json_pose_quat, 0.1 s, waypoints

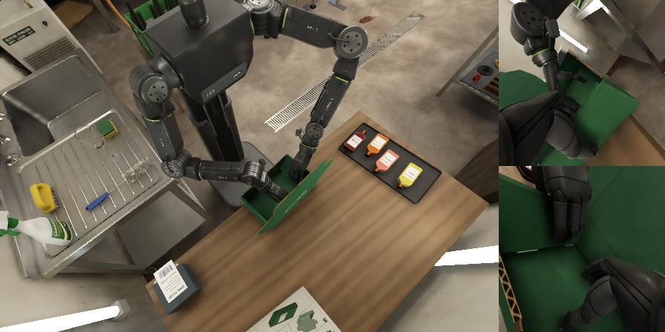R 459 -68 14, 2 -3 -100, 90 43 1, 71, tips 16 -2 105, 18 82 105, 4 81 105, -11 83 102, -23 82 89. L 450 58 38, 29 -4 -96, -4 100 -6, 49, tips 12 -9 105, 17 -72 106, 4 -68 105, -10 -67 102, -22 -68 93. Base. Camera 665 -281 945, -38 21 -90, 65 75 -10
{"right": {"position": [0.459, -0.068, 0.014], "rotation": [0.017, 0.532, 0.847, -0.005], "gripper": 0.071, "thumb": [0.016, -0.002, 0.105], "index": [0.018, 0.082, 0.105], "middle": [0.004, 0.081, 0.105], "ring": [-0.011, 0.083, 0.102], "little": [-0.023, 0.082, 0.089]}, "left": {"position": [0.450, 0.058, 0.038], "rotation": [0.147, -0.022, 0.989, -0.025], "gripper": 0.049, "thumb": [0.012, -0.009, 0.105], "index": [0.017, -0.072, 0.106], "middle": [0.004, -0.068, 0.105], "ring": [-0.010, -0.067, 0.102], "little": [-0.022, -0.068, 0.093]}, "base": [0.000, 0.000, 0.000]}

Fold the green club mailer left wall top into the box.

{"right": {"position": [0.457, -0.069, 0.003], "rotation": [0.019, 0.527, 0.850, -0.003], "gripper": 0.056, "thumb": [0.011, 0.002, 0.105], "middle": [0.004, 0.081, 0.106], "ring": [-0.011, 0.082, 0.102]}, "left": {"position": [0.457, 0.062, 0.028], "rotation": [0.055, -0.018, 0.998, 0.024], "gripper": 0.043, "thumb": [0.013, -0.015, 0.105], "index": [0.017, -0.070, 0.106], "middle": [0.004, -0.067, 0.105], "ring": [-0.010, -0.065, 0.102], "little": [-0.023, -0.067, 0.091]}}
